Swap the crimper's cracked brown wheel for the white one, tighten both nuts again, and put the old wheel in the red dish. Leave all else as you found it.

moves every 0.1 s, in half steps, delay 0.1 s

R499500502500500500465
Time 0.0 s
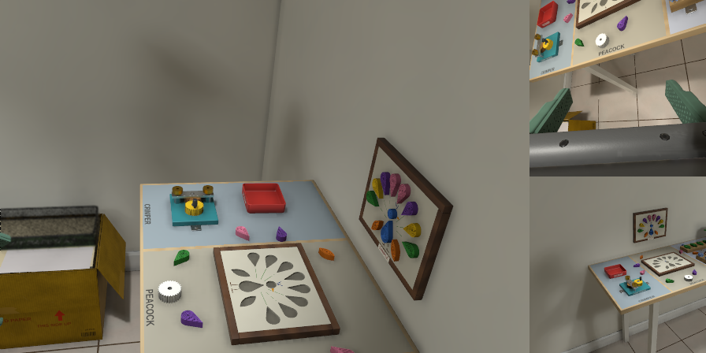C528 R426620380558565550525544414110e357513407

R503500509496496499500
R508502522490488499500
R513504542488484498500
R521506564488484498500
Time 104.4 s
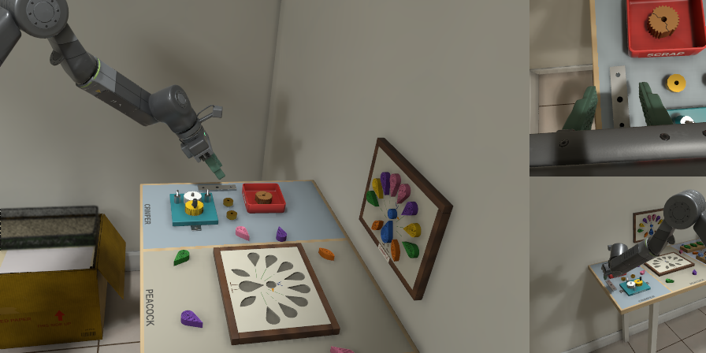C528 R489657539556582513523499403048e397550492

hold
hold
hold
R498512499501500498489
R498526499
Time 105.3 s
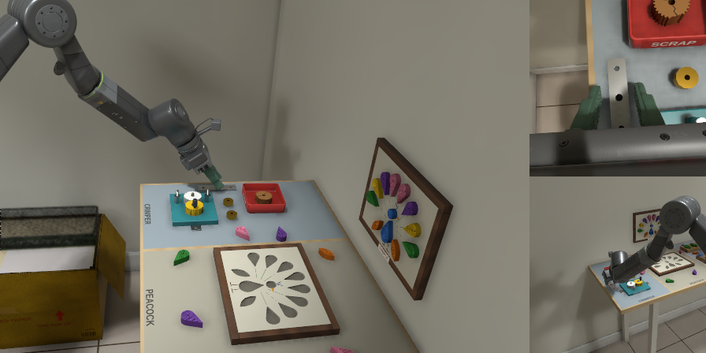C528 R488665539556582513523500403037e400555494

R498508499
hold
hold
R499496497500500500474
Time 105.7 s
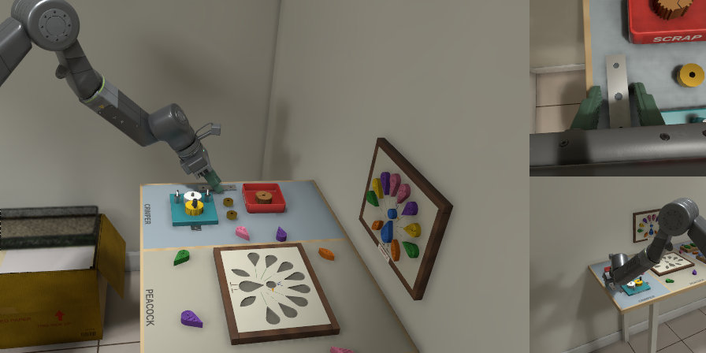C528 R488667539556582513523500403037e401556494

hold
hold
hold
hold
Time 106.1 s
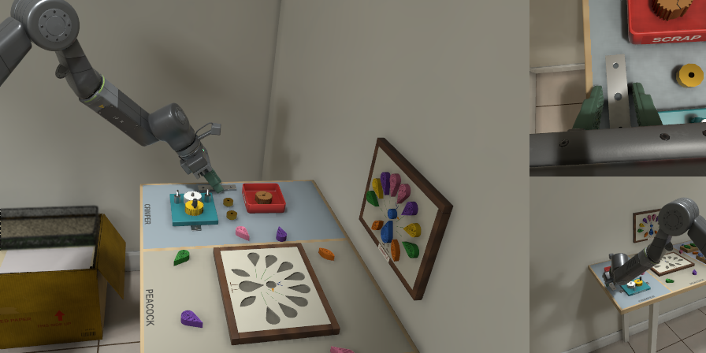C528 R488667539556582513523500403024e401556494

hold
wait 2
R498474499
R498450499
R499432497
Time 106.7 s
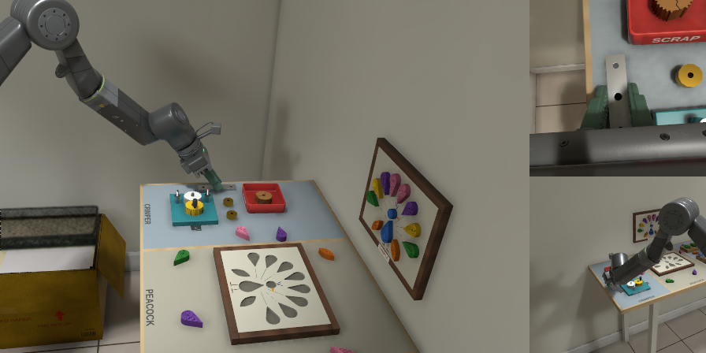C528 R489665539556582513523500403022e400555494

R496426494
R485434476
R474450453
R462472430
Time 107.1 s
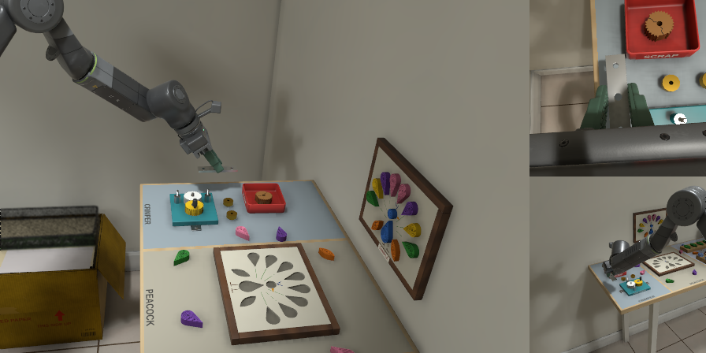C528 R487651537556582513523500403022e395546489

R455490420
R454500417
R457508427
R474522453
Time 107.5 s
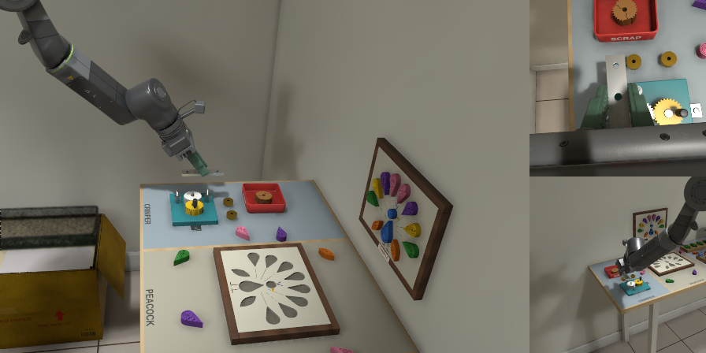C528 R478647521556582513523500403022e390535479

R489532482
R497524497
hold
R497498497
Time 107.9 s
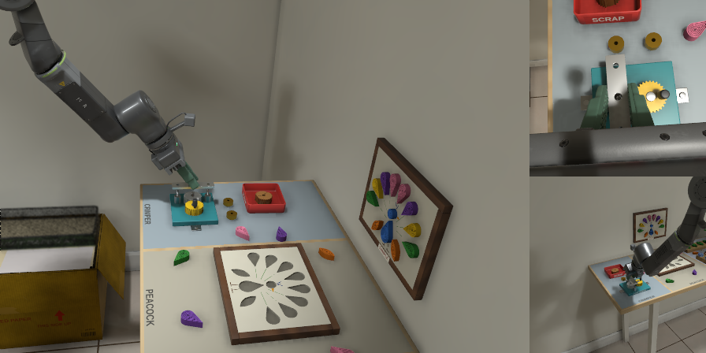C528 R475653515556582513523500403022e393535476

hold
hold
R499502497
R498506499
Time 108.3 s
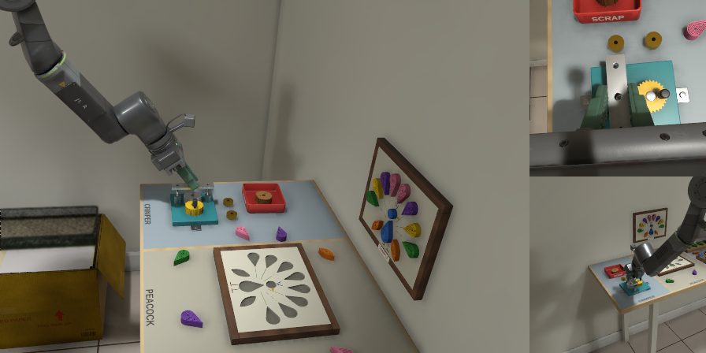C528 R475653515556582513523500403022e393535476

R498508499
R499506497
R499506497
R498506499
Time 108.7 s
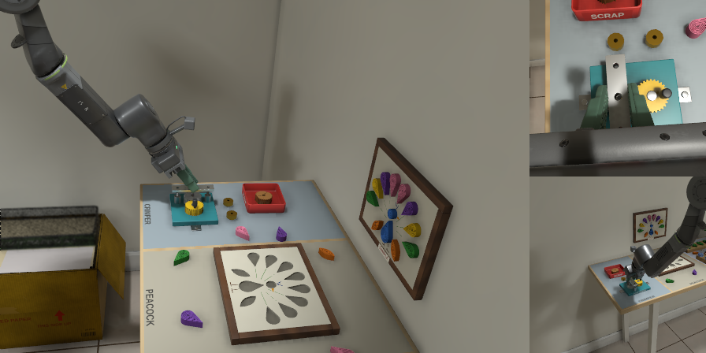C528 R475655515556582513523500403022e394536476

hold
hold
hold
R497504497
R497512497
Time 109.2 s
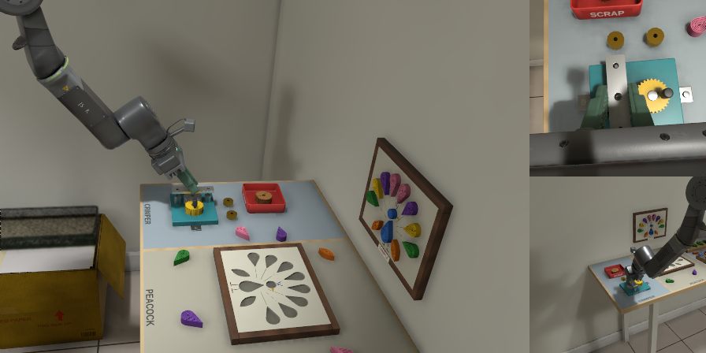C528 R475656515556582513523500403022e395537476

R498514499
R500512500
hold
R499500497
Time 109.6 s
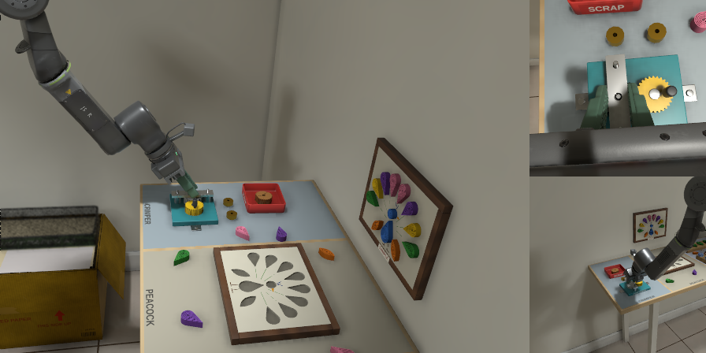C528 R475659515556582513523500403023e397539477

hold
hold
R499500497500500500513
hold
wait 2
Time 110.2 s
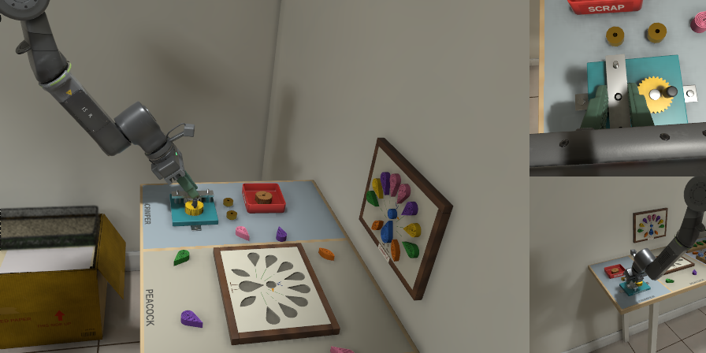C528 R475659515556582513523500403026e397539476

hold
hold
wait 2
R498476499500500500506
R503456499
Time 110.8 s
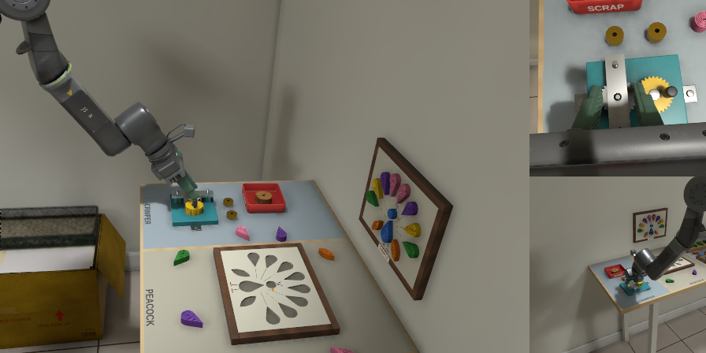C528 R475659515556582513523500403035e397539476

R512460496499504504500
R515482499498504512500
R513490504497504516500
R511490506497504516500
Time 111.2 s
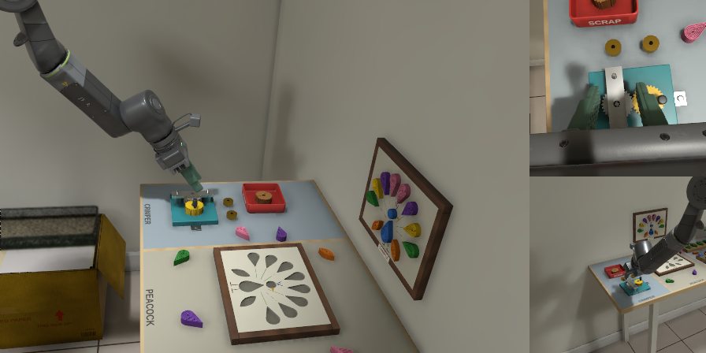C528 R478652515553584512521501402041e392536478

R522494503496506524500
R536498506497508535500
R545500511496510543500
R547498511494512544500
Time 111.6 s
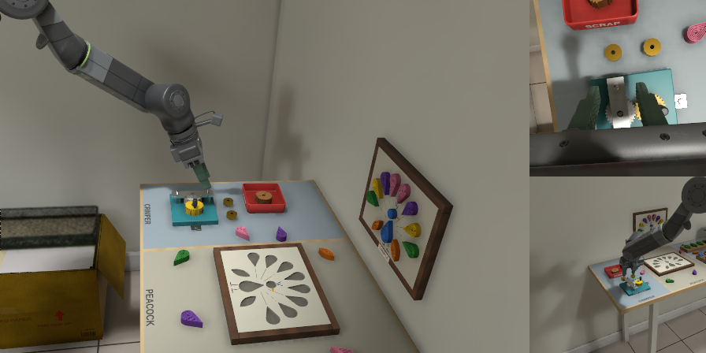C528 R483651516536593508517502401041e396540480

R547504511492510542500
R545514511492510537500
R532530504495508528500
R515546501
